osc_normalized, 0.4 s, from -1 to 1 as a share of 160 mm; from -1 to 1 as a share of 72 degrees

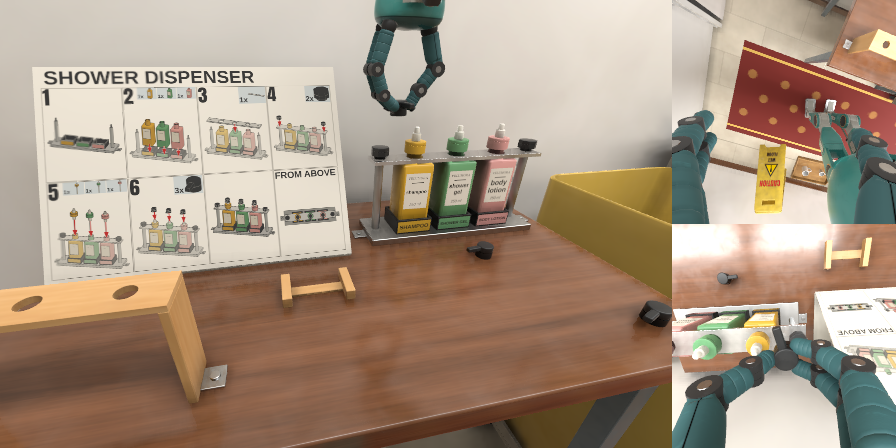R 569 -339 223, 1 1 -100, 27 96 1, 12, tips 0 -16 144, 12 14 146, -12 14 146. L 343 380 352, 0 0 -100, 0 -100 0, 126, tips 0 75 145, 12 -74 147, -12 -74 147. Base. Head -27 27. Camera 190 -42 265, 79 -40 -45, -45 -89 0

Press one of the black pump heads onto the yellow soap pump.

[0.029, -0.236, 0.015, 0.004, 0.000, -0.167, 1.00, 0.000, 0.000, 0.000, 0.000, 0.000, 0.000, 0.000, 0.000, 0.000, 0.000, 0.000, 0.000, 0.000, 0.000, 0.000, -1.00, 0.000, 0.000, 0.000, 0.000, 0.000, 0.000, 0.000, 0.000, 0.000, 0.000, 0.000, 0.000, 0.000, 0.000]
